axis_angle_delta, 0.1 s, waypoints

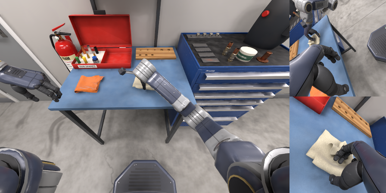R 553 -2 882, 5 -1 -100, 99 -14 5, 36, tips 15 22 124, 24 72 125, 7 72 125, -10 40 66, -21 39 59. L 363 392 1000, 0 0 -100, -8 100 0, 65, tips 15 -7 124, 24 -86 125, 7 -87 125, -10 -41 66, -21 -39 59. Base. Head 0 52. Camera 108 2 1340, 61 0 -79, 0 -100 0

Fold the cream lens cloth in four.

right position: -0.2 0.0 -1.2; rotation: 0.39 -0.81 0.43 0.1; gripper: 3.6; thumb: 0.0 0.0 0.0; index: 0.0 0.0 0.0; middle: 0.0 0.0 0.0; ring: 0.0 0.0 -0.1; little: 0.0 0.0 0.0
left position: -0.1 0.0 0.0; gripper: 6.4; thumb: 0.0 -0.1 0.1; index: 0.0 0.0 0.0; middle: 0.0 0.1 0.1; ring: 0.0 0.0 0.0; little: 0.0 0.0 0.0
base: 0.0 0.0 0.0
head: -0.2 -0.1
